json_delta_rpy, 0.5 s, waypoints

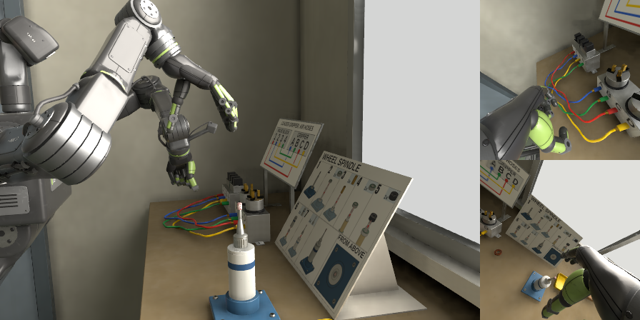R 431 -264 368, 0 0 -100, 100 0 0, 96, tips 15 -12 123, 21 106 124, 4 106 125, -13 107 122, -28 104 102. L 441 114 153, 24 -5 -97, 11 -99 8, 28, tips 16 -17 106, 16 -77 107, 7 -43 74, -10 -41 66, -22 -39 59. Base. Camera 352 -1050 418, 19 97 -15, 98 -20 -3

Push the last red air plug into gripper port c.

{"done": true}
